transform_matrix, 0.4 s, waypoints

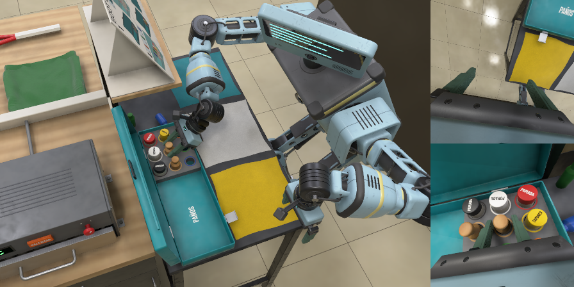R 634 -6 46, 71 2 -70, 2 -100 0, 40. L 406 439 229, 0 0 -100, 0 -100 0, 110. Base. Camera 819 783 1278, -23 -51 -83, -94 35 5
right matrix: 0.703 0.023 0.711 0.634 0.016 -1.000 0.016 -0.006 0.711 0.001 -0.703 0.046; gripper: 0.040
left matrix: 1.000 0.000 0.000 0.406 0.000 -1.000 0.000 0.439 0.000 0.000 -1.000 0.229; gripper: 0.110
base: 0.000 0.000 0.000

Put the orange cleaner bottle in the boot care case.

right matrix: 0.703 0.023 0.711 0.632 0.016 -1.000 0.016 -0.006 0.711 0.000 -0.703 0.049
base: 0.000 -0.001 0.001
